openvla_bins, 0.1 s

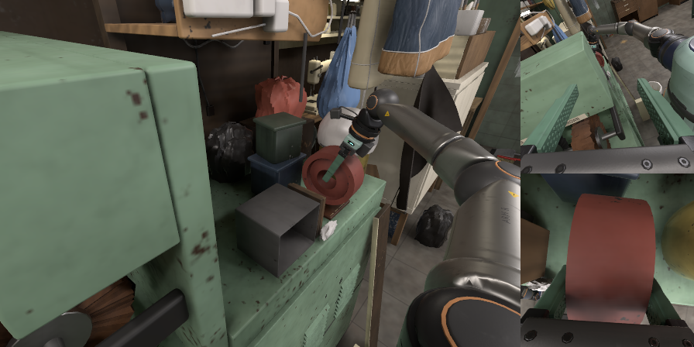R 208 -4 749, -29 67 68, 64 -39 66, 64. L -264 33 19, 71 -9 70, 58 63 -51, 80. Camera 489, 0 -86 -50

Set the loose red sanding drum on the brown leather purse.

128 128 128 128 128 128 174 128 128 128 128 128 128 255
